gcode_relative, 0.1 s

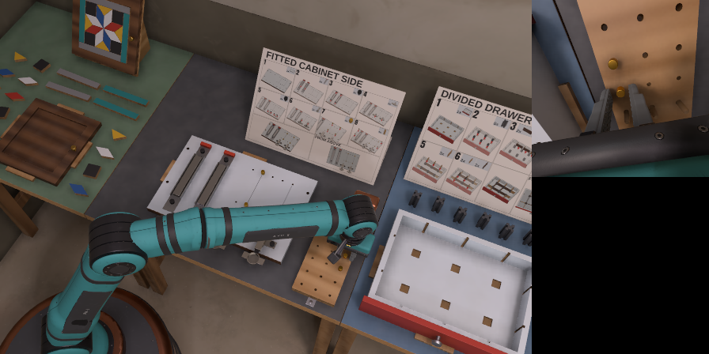R 378 -756 37, 0 0 -100, 20 98 0, 24. Camera -249 -678 1425, 51 11 -85, 21 -98 -1

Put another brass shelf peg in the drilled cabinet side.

G91 G1 X-0.2 Y0.4 Z-0.6
